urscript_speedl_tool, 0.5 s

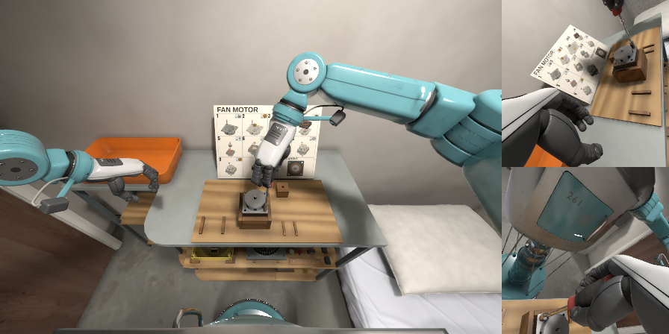R 44 314 255, -2 100 4, -64 1 -77, 18, tips 16 29 124, 23 62 125, 7 62 124. L -287 374 255, 1 100 -1, -64 0 -76, 31, tips 15 -24 124, 24 -70 125, 6 -70 125. Base. Head 0 47. Camera 576, 0 73 68, 100 0 0

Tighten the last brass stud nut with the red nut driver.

speedl(in_tool([0.000, -0.004, 0.012, 0.08, 0.02, 1.66]), a=5) # right
rq_move(249) # right
set_thumb([0.000, 0.000, 0.000]) # right
set_index([0.000, 0.000, 0.000]) # right
set_middle([0.000, 0.000, 0.000]) # right
speedl(in_tool([0.000, 0.000, 0.000, 0.00, 0.00, 0.00]), a=5) # left
rq_move(174) # left
set_thumb([0.000, 0.000, 0.000]) # left
set_index([0.000, 0.000, 0.000]) # left
set_middle([0.000, 0.000, 0.000]) # left
set_base([0.000, 0.000, 0.000])
set_head([0.00, 0.00])
